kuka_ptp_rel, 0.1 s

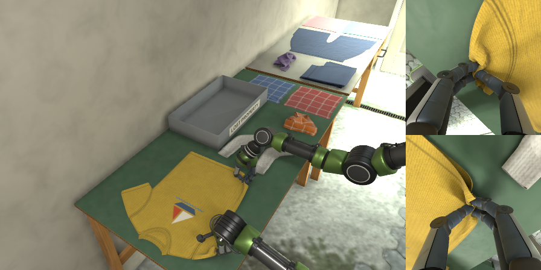R joints 0 38 53 30 -64 128, 738 -175 18, 1 0 -100, -72 -70 0, 0, tips 0 -8 145, 12 4 146, -12 3 147. L joints -3 20 83 22 -69 145, 645 156 17, 0 0 -100, 81 -59 0, 0, tips 0 11 144, 12 0 146, -12 -1 145. Torso joints 601. Base. Camera 315 660 1004, 47 -62 -62, -82 -58 -4

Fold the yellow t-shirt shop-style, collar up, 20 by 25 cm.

R: PTP_REL {A1 -0.01, A2 -0.42, A3 1.10, A4 -0.12, A5 -0.23, A6 0.15}
L: PTP_REL {A1 0.07, A2 -0.02, A3 0.79, A4 0.12, A5 -0.33, A6 0.10}
